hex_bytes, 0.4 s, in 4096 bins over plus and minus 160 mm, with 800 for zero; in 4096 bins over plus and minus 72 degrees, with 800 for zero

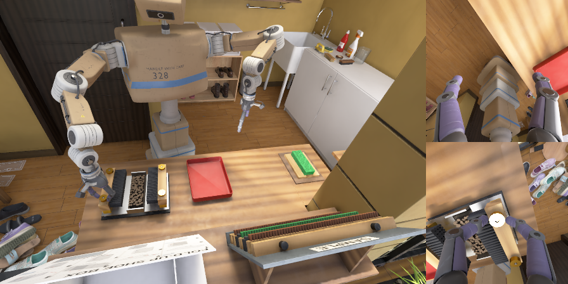R -367 770 482, 0 100 0, -97 0 23, 31, tips 0 -24 146, 0 23 147. L 222 702 938, 0 100 0, -38 0 -93, 126, tips 0 75 146, 0 -74 147. Base. Camera 1689, 6 68 73, 100 -8 0

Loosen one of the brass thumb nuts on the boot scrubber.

8077FF800800800DB5BF4800800800800800800800800800800800800000800800800800800800800800800
